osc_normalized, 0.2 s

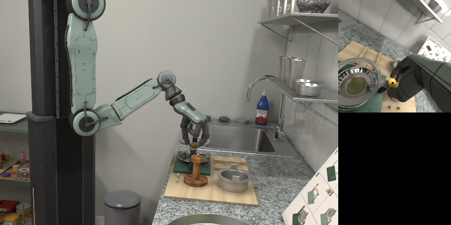R 267 366 1053, -2 1 -100, 89 45 -1, 29, tips 20 32 149, 31 80 150, 8 79 150, -13 52 68. Base. Camera 1224 -584 1466, -74 63 -22, 64 77 5

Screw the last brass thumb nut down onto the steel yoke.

[0.002, -0.006, -0.002, -0.006, -0.001, 0.403, 0.33, 0.000, -0.007, 0.000, 0.001, 0.017, -0.005, 0.000, 0.015, 0.001, 0.000, -0.007, 0.037, 0.000, 0.000, 0.000]
